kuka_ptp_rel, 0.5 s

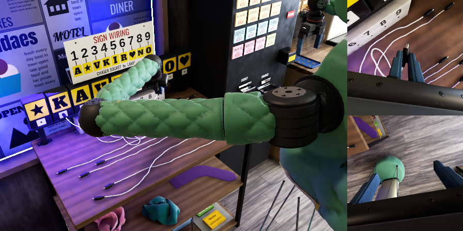R joints 83 82 -70 136 -81 100 -126, 507 -402 366, 0 0 -100, 0 -100 0, 110. L joints 77 46 -87 97 76 -60 10, 875 179 153, 31 -29 -91, -68 -73 0, 13. Torso joints 717. Base. Camera -305 800 928, 71 -42 -57, -53 -85 -2

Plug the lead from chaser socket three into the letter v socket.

R: PTP_REL {A1 -0.02, A2 0.05, A3 -0.01, A4 -0.12, A5 0.01, A6 -0.03, A7 -0.17}
L: PTP_REL {A1 -0.17, A2 8.07, A3 0.79, A4 -0.03, A5 -7.22, A6 -2.50, A7 21.32}
L: GRIP(0.4)
